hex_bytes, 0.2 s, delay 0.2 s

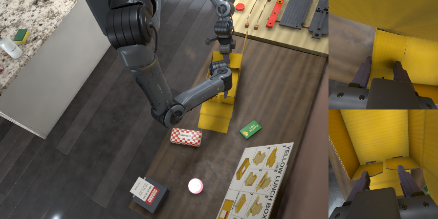R 77 1129 645, 0 100 0, 96 0 -29, 64. L 152 1138 871, 15 98 -9, -30 -4 -95, 51. Base. Camera 2015, -15 88 45, 99 17 0

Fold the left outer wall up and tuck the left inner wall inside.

7FE8048018008008004D38008008008008008009F4800800800
